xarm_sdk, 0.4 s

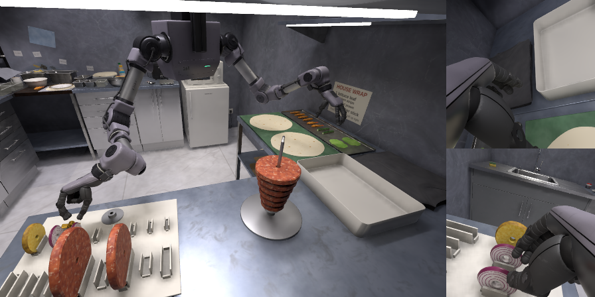R 386 -663 93, 25 -39 -89, -51 -83 22, 18, tips 15 30 124, 22 63 125, 5 64 125, -11 40 66, -27 38 60. L 592 424 207, 0 0 -100, -100 0 0, 96, tips 15 12 123, 26 -105 124, 5 -106 125, -16 -106 122, -40 -102 103. Base. Camera 1020 -592 590, -67 55 -50, 63 78 1
right.set_servo_cartesian([386.4, -663.4, 92.5, 166.0, -24.1, -25.4])
right.set_gripper_position(159)
right.move_thumb(14.8, 30.4, 124.4)
right.move_index(21.9, 63.3, 125.4)
right.move_middle(5.0, 63.5, 125.2)
right.move_ring(-11.3, 39.9, 66.3)
right.move_little(-27.1, 37.8, 59.6)
left.set_servo_cartesian([591.8, 424.0, 206.7, -180.0, -0.1, -90.0])
left.set_gripper_position(850)
left.move_thumb(15.0, 12.0, 123.1)
left.move_index(25.9, -105.4, 124.4)
left.move_middle(5.0, -106.2, 125.3)
left.move_ring(-16.1, -106.4, 121.7)
left.move_little(-39.7, -102.0, 103.2)
base.move(0.0, 0.0, 0.0)

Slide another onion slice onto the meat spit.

right.set_servo_cartesian([398.6, -668.9, 62.5, 166.0, -24.2, -25.4])
right.set_gripper_position(76)
right.move_thumb(14.8, 35.5, 124.4)
right.move_index(21.9, 58.2, 125.4)
right.move_middle(5.0, 58.5, 125.2)
right.move_little(-27.1, 37.8, 59.7)
left.set_servo_cartesian([592.1, 424.5, 207.0, -179.9, -0.1, -90.0])
